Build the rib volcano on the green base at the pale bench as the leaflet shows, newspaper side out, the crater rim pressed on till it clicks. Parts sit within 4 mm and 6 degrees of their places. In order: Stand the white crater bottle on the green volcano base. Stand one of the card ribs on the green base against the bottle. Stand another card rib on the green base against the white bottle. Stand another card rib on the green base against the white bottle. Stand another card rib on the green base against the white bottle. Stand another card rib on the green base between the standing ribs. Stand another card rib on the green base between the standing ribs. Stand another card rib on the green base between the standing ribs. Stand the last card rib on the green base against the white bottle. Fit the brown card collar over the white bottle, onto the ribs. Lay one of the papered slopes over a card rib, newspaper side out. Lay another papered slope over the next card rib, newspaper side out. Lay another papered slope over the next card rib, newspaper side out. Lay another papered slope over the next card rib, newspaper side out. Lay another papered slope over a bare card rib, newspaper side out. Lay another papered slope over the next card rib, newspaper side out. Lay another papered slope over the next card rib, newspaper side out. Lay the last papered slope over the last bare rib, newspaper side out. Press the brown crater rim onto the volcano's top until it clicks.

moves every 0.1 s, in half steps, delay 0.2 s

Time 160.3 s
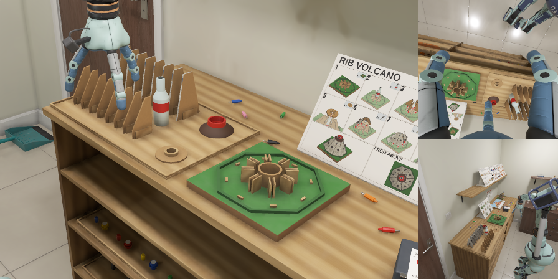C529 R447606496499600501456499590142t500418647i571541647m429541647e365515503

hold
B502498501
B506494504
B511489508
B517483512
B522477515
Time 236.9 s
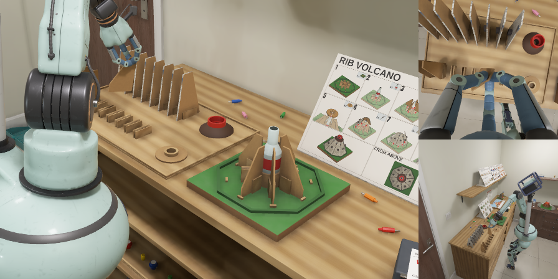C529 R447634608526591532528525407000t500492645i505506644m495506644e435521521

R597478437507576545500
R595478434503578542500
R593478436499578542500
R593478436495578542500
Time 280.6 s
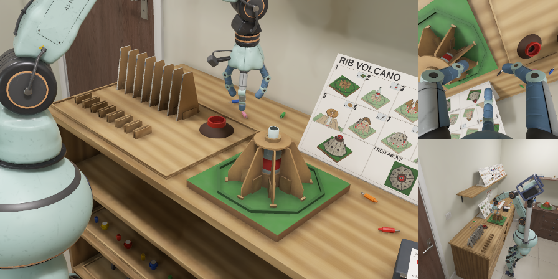C529 R520637562503599510513490599059t500455647i529517647m470517647e449528529

R461498569500472494500t500513500i495497500m505497500
R459498571501472492500t500513500i497498500m503498500
R459500571501472492500t500505498i493496497m508496497
R459502571500472494500t500515493i479488488m521488488
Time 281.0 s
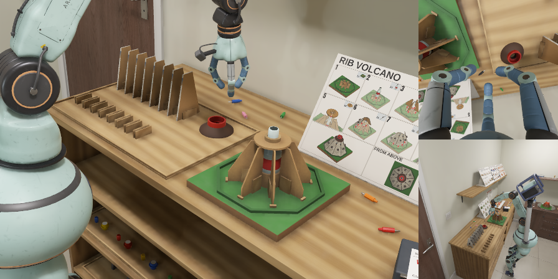C529 R511637578506599510491490599034t500471647i520512647m480512647e445527534

R459502571498472494500t500506498i494497497m506496497
R459500569499472492500t500513496i489494494m511493494
R459500571499472492500t500495504i511507506m488507506
R459502571499474492500i511506506
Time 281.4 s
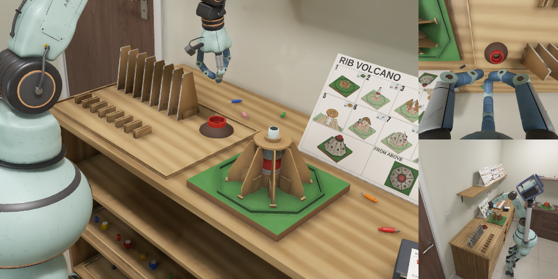C529 R502637594509599511469493595007t500484643i508505641m492504641e441528540

R461504571498474494500
R461504567498474494500
R463504564498474494500
R464506562498476494500
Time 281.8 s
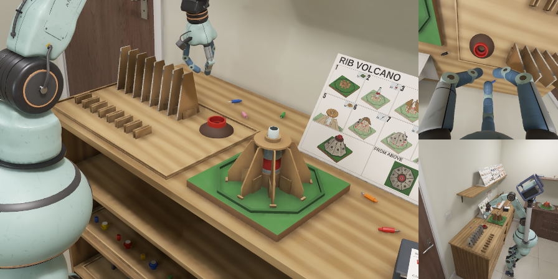C529 R494638610513599511450497587025t500479647i518510646m482510646e439530546

R466508558498478494500
R472510550500480494500
R477514538500484496500
R484516527500488496500
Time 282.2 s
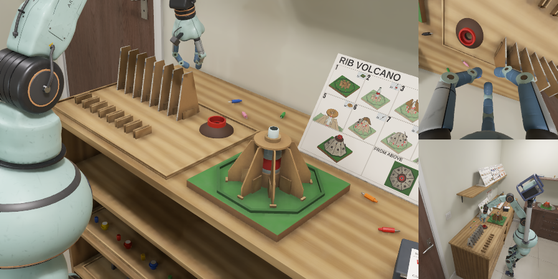C529 R486639623515598512435501576026t500479647i518510647m481510646e437533553

R489518519500492498500
R493522512
R498522504
R500514500
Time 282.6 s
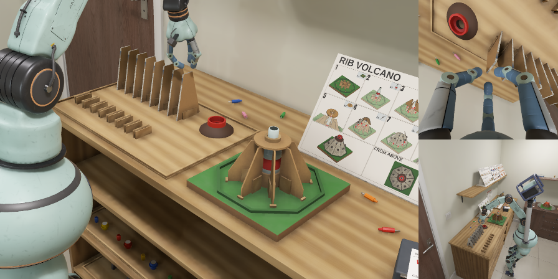C529 R483643629516598513429503571026t500479647i518510647m481510646e436536557

hold
hold
hold
hold
R498512498t500505500i495498500m504498500
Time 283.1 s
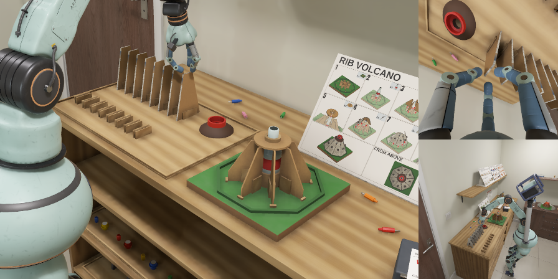C529 R483645629516598513430502571026t500479647i518510647m481510646e437536557

R498524496498500500500
R498526498t500505500i495497500m504498500
R498522500t500505500i495497500m504498500
R500518500t500505500i495497500m504498500
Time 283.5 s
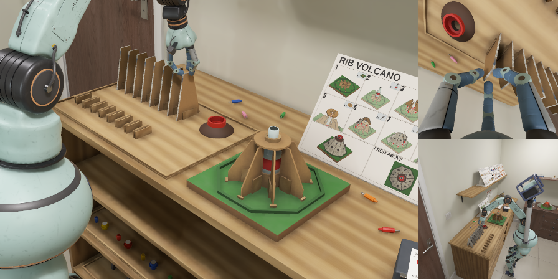C529 R483649628516598512430503571017t500483647i514508647m485509647e437538558

R500512500t500505500i495497500m504498500
Rt500505500i495497500m504497500
R500502500t500501500i495497500m504497500
Ri494496499m501500500
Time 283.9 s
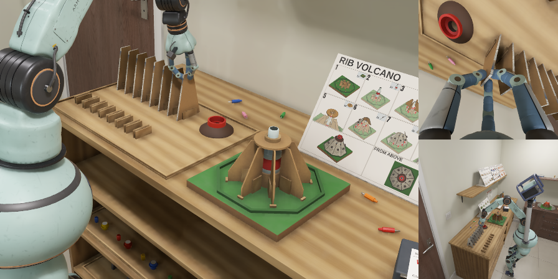C529 R482652628516598512430503571007t500489647i509506648m489507647e438539559

R500498500t500516491i482488486m517490488
R500486500t500529480i468480468m532482471
R502472500t500537470i462476452m538477456
R504458494500504500500i463477455m537478458
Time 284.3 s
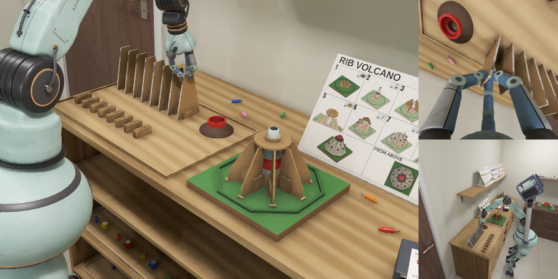C529 R483651628517598512430503571000t500490646i504504646m493505645e438538559

R513450485502508500500t500535472m536478459
R533458462502520500500
R552472440504532500500t500534473
R565482424506540500500
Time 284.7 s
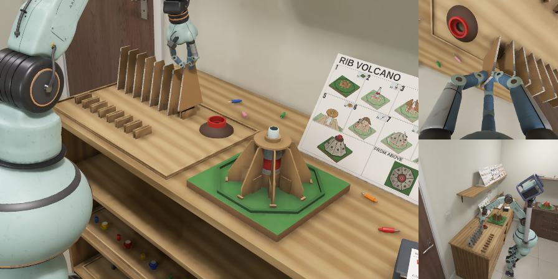C529 R486641624518598512436502576000t500492645i503505645m494505644e437534554

R574484415506546500500
R579488409506550500500
R579492409508550501500
R579494409508550499500
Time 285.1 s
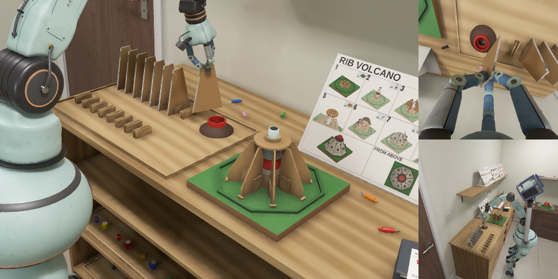C529 R502638606521597510465498594000t500492645i503505645m494505644e440530545

R579494409508548499500
R579496407508550499500
R581496407508550499500
R581498409510550499500
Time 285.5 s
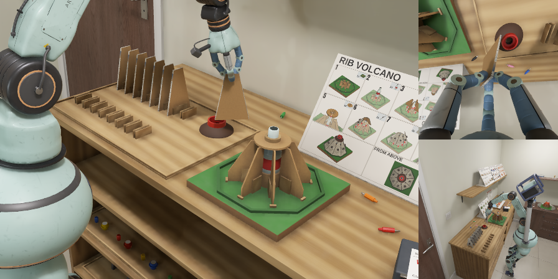C529 R519637585525597509502491600000t500492645i503505645m494505644e445528537

R579500409510548497500
R577500409510548497500
R577500409512548497500
R572504417510544497500
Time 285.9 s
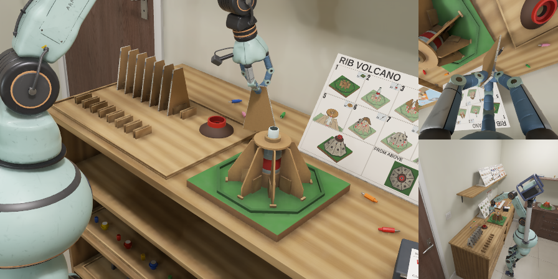C529 R537636565529596506539482591000t500492645i503505645m494505644e452530531

R565506424510540497500
R554510440508534497500
R544518451506526498500
R526526472504516498500
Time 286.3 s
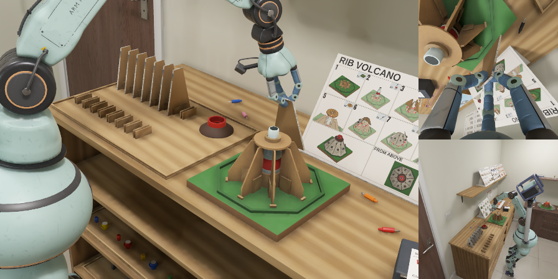C529 R550638550531595505561475575000t500492645i503505645m494505644e457533526

R509528489
R500518498
R500506500
hold
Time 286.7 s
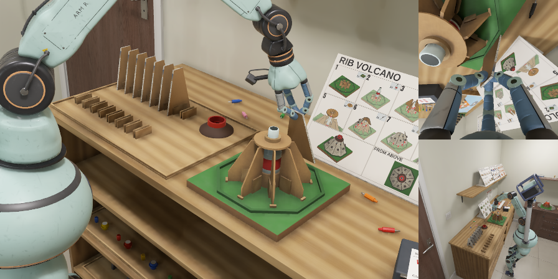C529 R555643544533594504568473568000t500492645i503505645m494505644e463536525

hold
hold
R494512500500496498500
R492524497498490496500
R494526496
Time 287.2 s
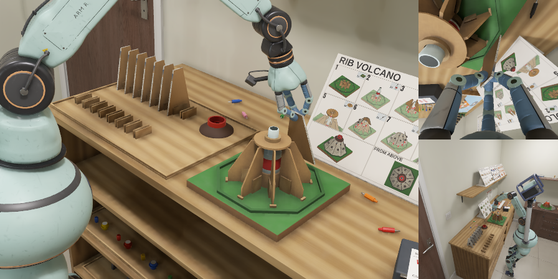C529 R554644544533594505567473569000t500492645i503505645m494505644e463536525

R496522498
R498516500
R500512500
hold
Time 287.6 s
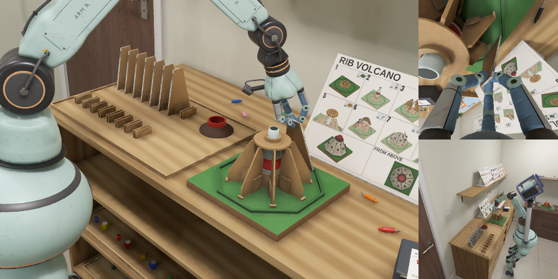C529 R553649544534594505565472571000t500492645i503505645m494505644e464537525

hold
Rt500527481i470480469m530482472
R502502502t500510495i488492492m512493493
Rt500499500i501500500m499500500
R502502502t500497500i502501500m498501500
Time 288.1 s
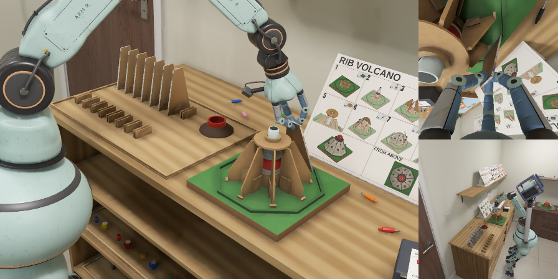C529 R553649544534594505565472571000t500491646i504505646m494505644e464538525

R498500498498500506500t500496500i504502500m496502500
R494496494491500509500t500489500i512505500m492504501
R493494491485500515500t500488500i512504500m492504501
R493496491481500519500t500493500m493503501
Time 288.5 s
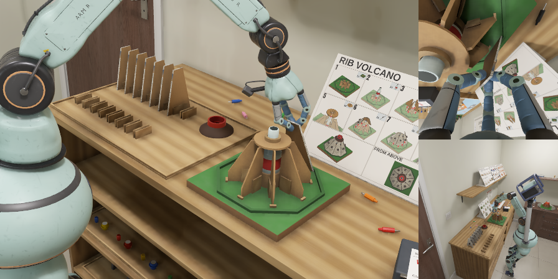C529 R553649543531595502566477572011t500485646i509508646m489507645e465538525

R495500492479500521500t500499501i505501501
R494502494479500521500
R494500496483500517500t500501500
R492496493487500513500
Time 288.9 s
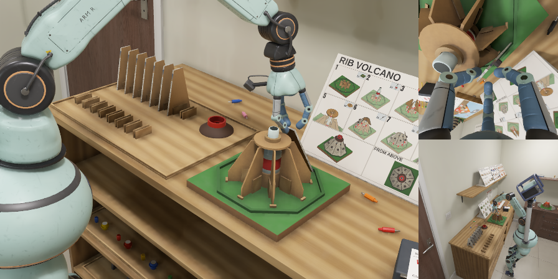C529 R551649541516598488567498574026t500478647i518511647m482510646e468543528

R496480496491500507500
R496462502
R482456521500492502500
R467462542502480502500
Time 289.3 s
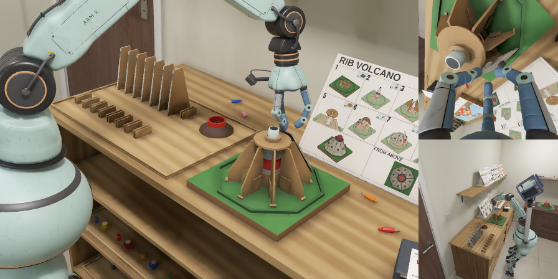C529 R549644540510598482567507574026t500479646i518511647m482510646e469544529

R449470565504470502500
R436480580504464504500
R427488591504458506500
R423492597504456504500
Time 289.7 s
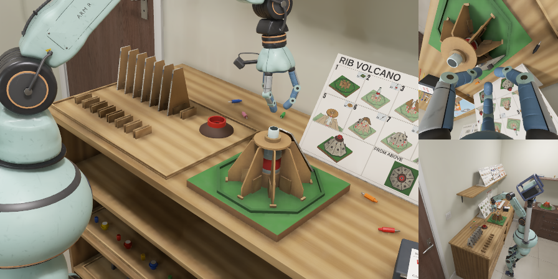C529 R539638554512598486550506586026t500479646i518511647m482510646e460537532

R421494597504456502500
R421496599504454502500
R421498597504456504500
R421498599504456502500
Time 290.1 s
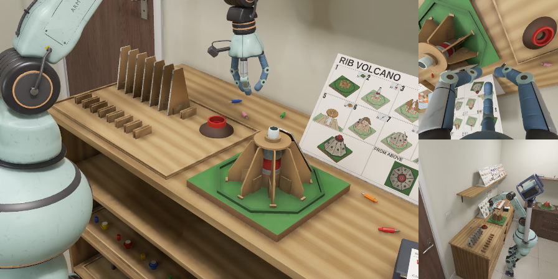C529 R522636575514599493517505598026t500479646i518511647m482510646e450532538

R423498599504454500500
R421500599504454500500
R421502599504454500500
R421502597504456498500
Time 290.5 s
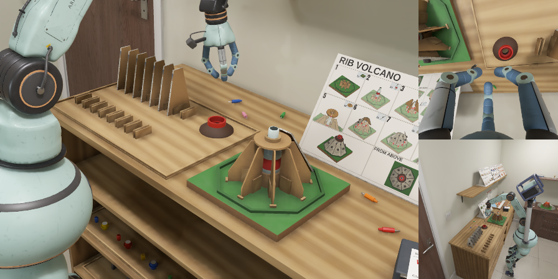C529 R505636597515599500483503598026t500479646i518511647m482510646e443531544

R421504597504456496500
R423504597504456496500
R427506591502458496500
R434510584502462496500
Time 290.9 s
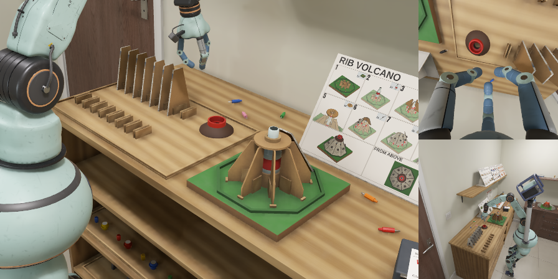C529 R488637619516598507451502587026t500479646i518511647m482510646e437532551

R445516568502468496500
R458520553502474496500
R476528530502486498500
R491532509
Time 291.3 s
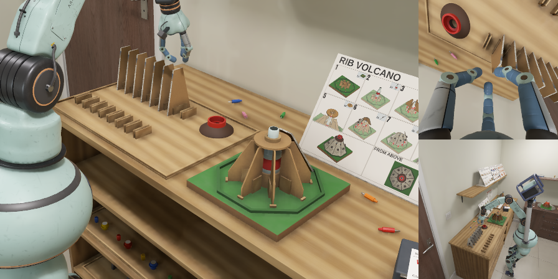C529 R475640635517598512431504572026t500479646i518511647m482510646e433536559

R500522500
hold
hold
R500500500
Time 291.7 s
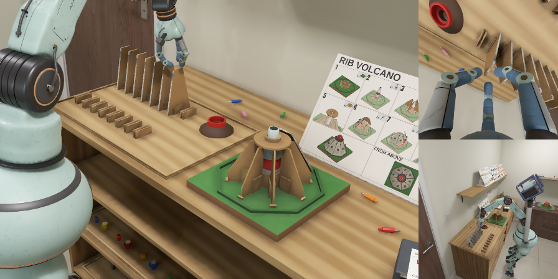C529 R474644636517598513430503571026t500479646i518511647m482510646e433537561

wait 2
R502514502t500504501i495497500m503498501
R502526502502500502500
R502530502t500505500i495497500m504498500
R500526500t500506500i495497500m505497500
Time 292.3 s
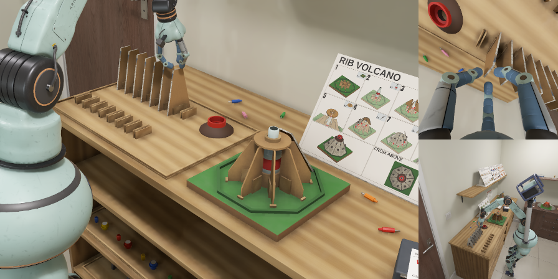C529 R475647636516598513430502571021t500481647i515509647m484509647e434539562

R500520500t500506500i495497500m505497500
R500514500t500506500i495497500m505497500
R500508500t500506499i495497499m505497499
Rt500501499i494497499m505497499
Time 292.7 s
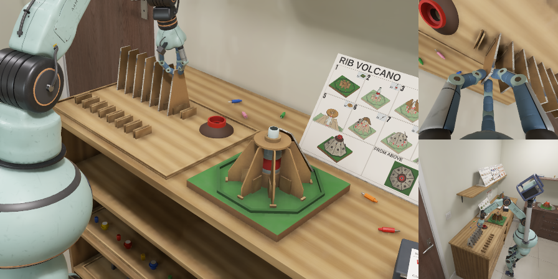C529 R475652637516598513430502571008t500488647i510506647m489506647e435541563

Rt500502499i496497499m501499499
R500498500t500516491i482488487m518489488
R500486500t500530480i469480470m531481471
R500468498t500537470i462476454m538477456
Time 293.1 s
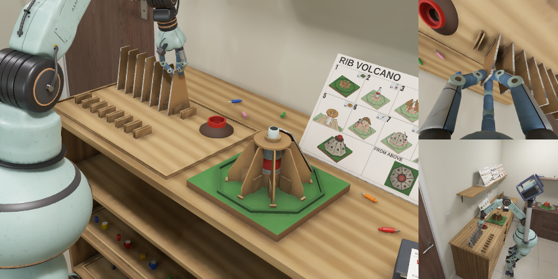C529 R475652636516598513430502571002t500489647i506505647m493505646e435541563

R507454490500502500500i463476455m537477456
R516450477502506500500m537477457
R535460452504512502500t500534472i463476455
R555472426506520502500
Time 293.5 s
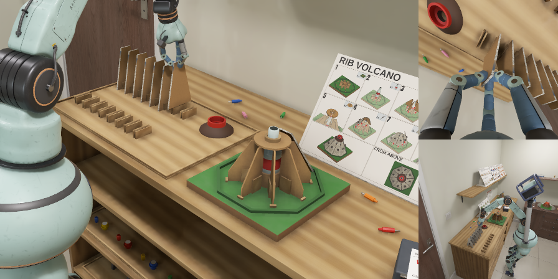C529 R476643634516598514431501572000t500492645i504505645m495505645e434536559

R571480409508524503500
R575486399508526503500
R577490397508528503500
R577492397510526503500
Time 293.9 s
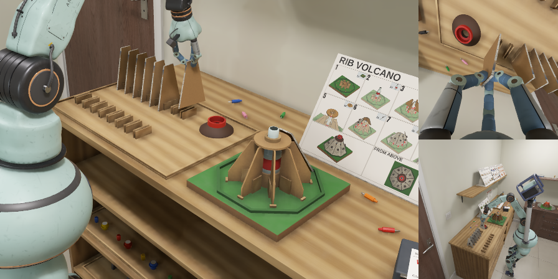C529 R488639618517597517442496582000t500492645i504505645m495505645e436531550

R580494395510526505500
R580496393508528505500
R580496395508528503500
R578498395508528503500
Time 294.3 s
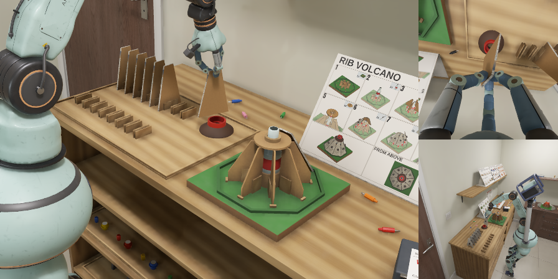C529 R505637595518596520461488591000t500492645i504505645m495505645e440526538

R575500397510526505500
R578502395510526505500
R573504401508524505500
R567506408508524505500
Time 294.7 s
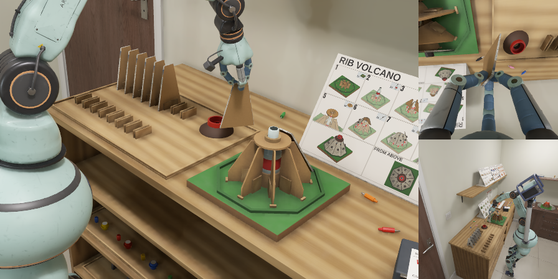C529 R524637569519595524483479596000t500492645i504505645m495505645e447526527

R555510426506520502500
R546516439504516502500
R529526464502510502500
R511532485502504500500
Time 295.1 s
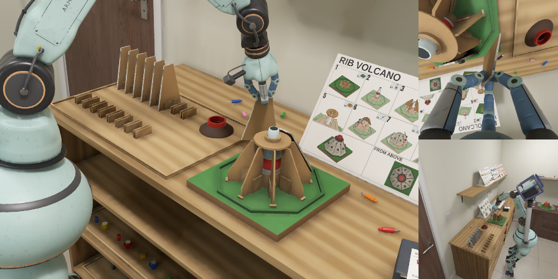C529 R536638554520594526497474596000t500492645i504505645m495505645e453528522

R502520498
R500506500
hold
hold
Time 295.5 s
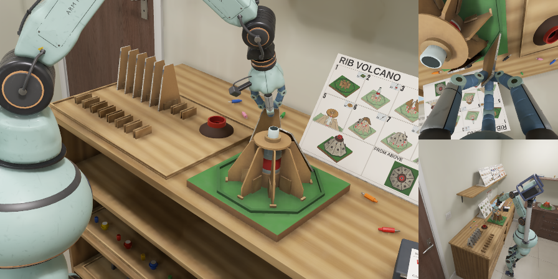C529 R539643550520594527500472596000t500492645i504505645m495505645e458531521

hold
R498510498
R496520496502498498500
R498522496
R500520498502500500500
